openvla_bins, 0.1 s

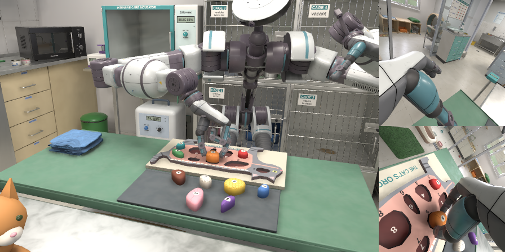R 79 84 1016, -7 100 -2, 99 6 -13, 22, tips 21 28 153, 22 86 154, 9 55 79. L 497 -142 896, -49 81 -32, -73 -18 66, 119, tips 21 13 152, 30 -130 154, 6 -130 154. Camera 473, 0 -94 -33

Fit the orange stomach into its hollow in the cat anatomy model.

128 129 129 128 128 128 16 128 128 128 128 128 128 128 128 128 128 128 128 128 128 128 255 128 128 128 128 128 128 128 128 128
